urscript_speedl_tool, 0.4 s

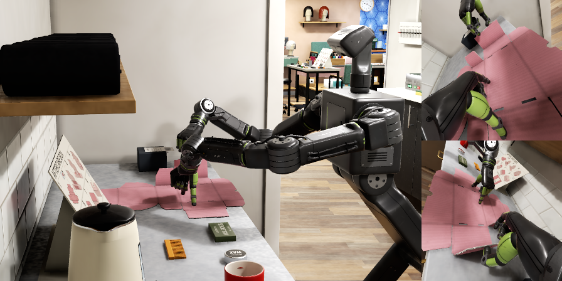R -73 501 2088, -9 99 -14, -42 -17 -89, 30, tips 19 18 109, 15 81 113, 6 44 74, -10 40 66, -22 39 60. L -74 566 1834, -2 100 4, 34 4 -94, 79, tips 13 21 118, 15 -104 124, 6 -43 74, -10 -40 66, -21 -39 60. Base. Camera 576, 0 20 98, 100 0 0

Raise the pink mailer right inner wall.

speedl(in_tool([0.045, 0.061, 0.022, -0.01, 0.01, 0.00]), a=5) # right
rq_move(166) # right
set_thumb([-0.007, -0.012, 0.006]) # right
set_index([0.000, 0.000, 0.000]) # right
set_middle([0.000, 0.000, 0.000]) # right
set_ring([0.000, 0.000, 0.000]) # right
set_little([0.000, 0.000, 0.000]) # right
speedl(in_tool([0.000, 0.000, 0.000, 0.00, 0.00, 0.00]), a=5) # left
rq_move(84) # left
set_thumb([0.003, 0.002, 0.001]) # left
set_index([0.000, 0.000, 0.000]) # left
set_middle([0.000, 0.000, 0.000]) # left
set_ring([0.000, 0.000, 0.000]) # left
set_little([0.000, 0.000, 0.000]) # left
set_base([0.000, 0.000, 0.000])
